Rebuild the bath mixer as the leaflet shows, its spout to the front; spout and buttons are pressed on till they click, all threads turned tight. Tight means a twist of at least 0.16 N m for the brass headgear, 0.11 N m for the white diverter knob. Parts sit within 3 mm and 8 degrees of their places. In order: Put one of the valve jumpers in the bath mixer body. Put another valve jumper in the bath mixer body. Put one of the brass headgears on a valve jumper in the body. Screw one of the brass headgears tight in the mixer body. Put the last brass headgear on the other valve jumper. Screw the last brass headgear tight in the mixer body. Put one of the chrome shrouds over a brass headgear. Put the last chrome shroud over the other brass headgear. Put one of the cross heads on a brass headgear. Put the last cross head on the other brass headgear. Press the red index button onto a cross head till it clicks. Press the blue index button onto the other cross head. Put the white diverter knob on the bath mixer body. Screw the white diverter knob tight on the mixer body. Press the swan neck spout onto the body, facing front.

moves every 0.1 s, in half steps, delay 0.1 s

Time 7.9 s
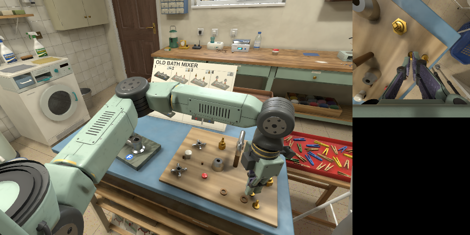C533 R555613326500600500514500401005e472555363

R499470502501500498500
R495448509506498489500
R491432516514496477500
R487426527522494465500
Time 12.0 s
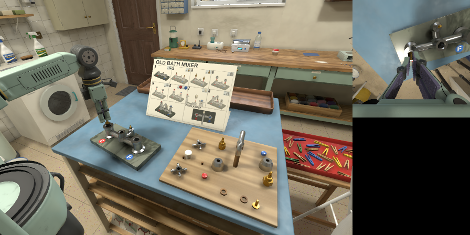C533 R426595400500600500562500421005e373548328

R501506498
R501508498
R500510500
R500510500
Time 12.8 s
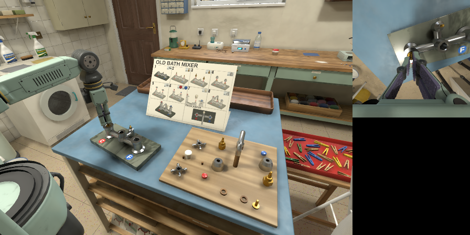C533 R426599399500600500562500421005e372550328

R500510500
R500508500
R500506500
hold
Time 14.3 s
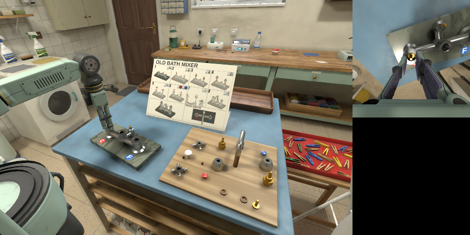C533 R426600399500600500562500421021e372551328

R508450501513502500500
R517438499527502500503
R530440497544504502500
R543450497554506501500
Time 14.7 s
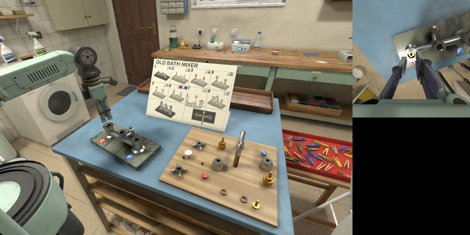C533 R428591399500599510561508421022e371546325

R556458497559506498500
R566462498560506496500
R582466495555508493500
R600470490549510491500
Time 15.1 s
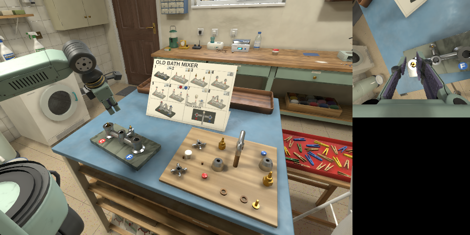C533 R441580399502584555558544431024e367544315

R615476489536510486500
R629482485526512483500
R632488482516514482500
R632494476509514480500
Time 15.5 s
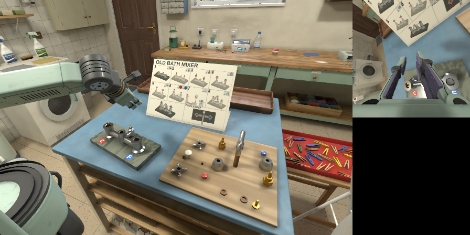C533 R463575397512568572558554439024e371543322

R632496469500514479500
R631498461496516480500
R626498449494518479500
R620500436492518480500
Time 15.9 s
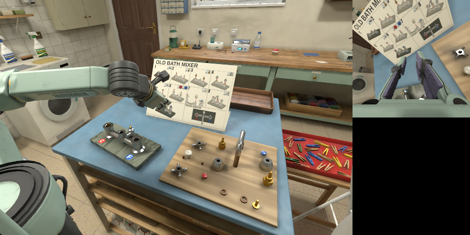C533 R495574389532563571558546433024e388542342

R613500425487516481500
R608500415485516482500
R597502408486516485500
R589504401485516489500
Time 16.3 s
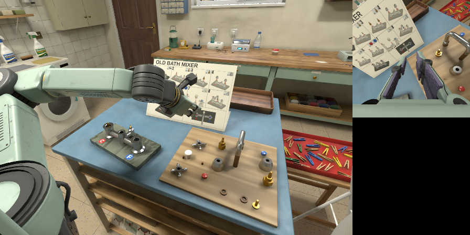C533 R520574372548564561555532423024e404542353

R583508394482514492500
R577514393478514497500
R571520391475514505500
R568528388473512512500e622508531
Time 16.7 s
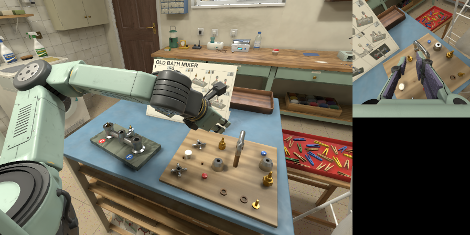C533 R535576353556567548549520415024e418540358

R556538398471510524500e630518526
R546548410470510534500e627508510
R537552424471508543500e618500499
R527554435472508548500
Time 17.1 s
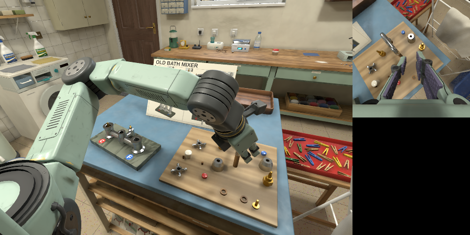C533 R548584331546584528540508409024e445541363

R520560445471506550500
R514560456474506546500
R511560466479504539500
R507558477484504529500
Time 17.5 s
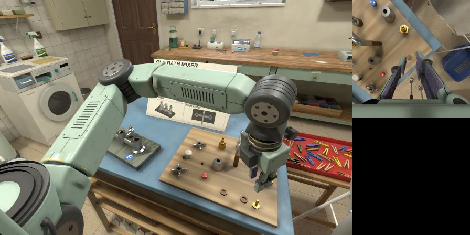C533 R553598318510599506533502406024e471545360

R502548488491502516500
R499532496
R500516500
hold
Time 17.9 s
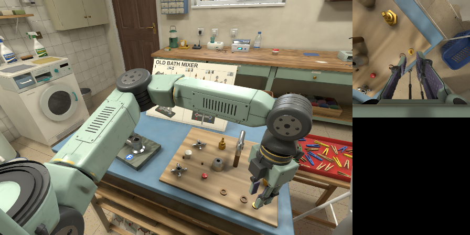C533 R554607315500600500532500405024e475549360

hold
hold
R500506500
R502514501
R501522503
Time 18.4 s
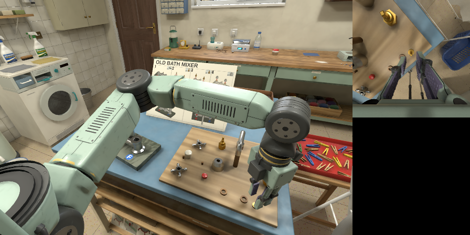C533 R554608315500600500532500405024e475550360

R499524502
R498520499
R501512498
R500506500
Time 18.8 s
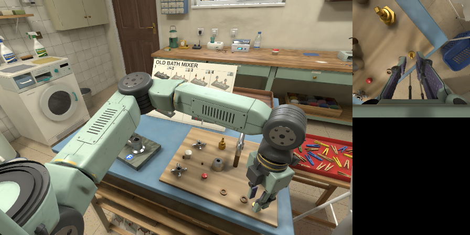C533 R554612316500600500532500405024e475551361

hold
R500500500500500500476
hold
hold
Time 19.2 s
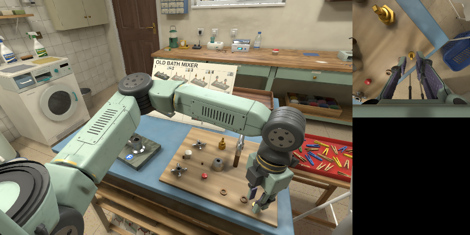C533 R554613316500600500532500405020e476552361

hold
hold
hold
hold
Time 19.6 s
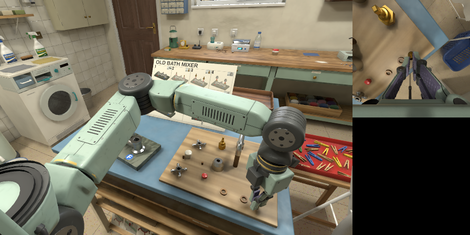C533 R554613316500600500532500405006e476552361

hold
hold
hold
R500486500
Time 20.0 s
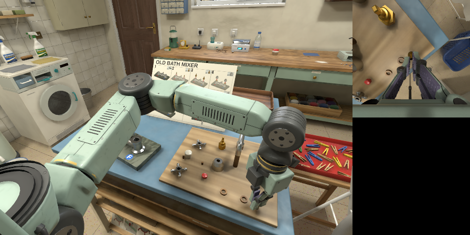C533 R554613316500600500532500405005e476552361

R499468502501500498500
R499446508506496487500
R498430514512492475500
R497424522517488461500e431464511
